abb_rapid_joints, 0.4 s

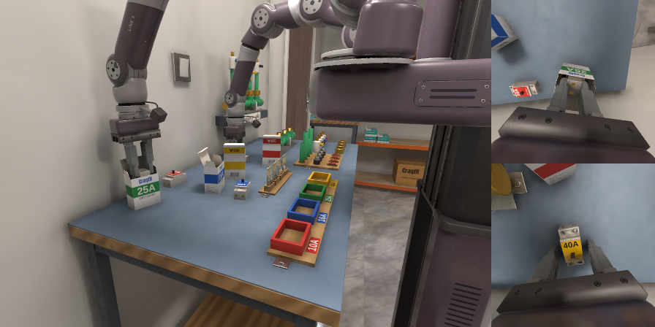R joints 10 57 25 75 1 23 -18, 484 -264 872, -1 1 -100, -13 99 1, 56. L joints -1 53 19 76 2 33 -21, 521 178 940, -2 -2 -100, 34 94 -2, 24. Torso joints 839. Base. Camera 56 610 1121, 39 -88 -28, -91 -41 0
T_ROB_R: MoveAbsJ [10.2,57.4,25.1,75.2,0.5,22.9,-17.9], vmax, fine, tool0;
T_ROB_R: g_MoveTo 55.6;
T_ROB_L: MoveAbsJ [-0.8,52.5,19.5,75.6,2.0,33.2,-20.7], vmax, fine, tool0;
T_ROB_L: g_MoveTo 24.4;
Set_torso [838.7];
Set_base [0.0,0.0,0.0];

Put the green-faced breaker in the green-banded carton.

T_ROB_R: MoveAbsJ [10.2,57.3,25.1,75.3,0.5,22.7,-17.9], vmax, fine, tool0;
T_ROB_L: MoveAbsJ [-0.7,53.6,19.8,75.0,2.0,32.2,-20.8], vmax, fine, tool0;
T_ROB_L: g_MoveTo 18.5;
Set_base [-0.2,-0.1,0.0];
